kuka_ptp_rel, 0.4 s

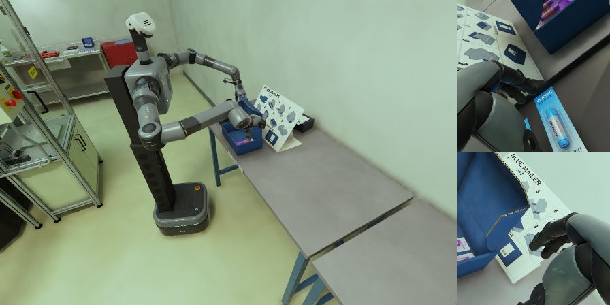R joints 16 78 -13 108 106 -49 -33, 575 -304 1125, 18 20 -96, 63 73 27, 75, tips 16 1 124, 28 92 125, 6 93 125, -17 93 121. L joints 52 73 -66 85 121 -52 -65, 579 314 980, 0 0 -100, -33 94 0, 87, tips 17 5 124, 28 -99 125, 6 -99 125, -17 -99 121. Torso joints 792. Base. Camera 403 -1185 1737, 3 77 -64, 99 -9 -5

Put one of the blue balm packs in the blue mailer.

R: PTP_REL {A1 -0.67, A2 0.53, A3 0.58, A4 0.67, A5 0.23, A6 0.29, A7 0.18}
R: GRIP(75.1)
L: PTP_REL {A1 -0.99, A2 -6.83, A3 -2.51, A4 -5.42, A5 -1.34, A6 3.52, A7 -2.22}
L: GRIP(87.3)
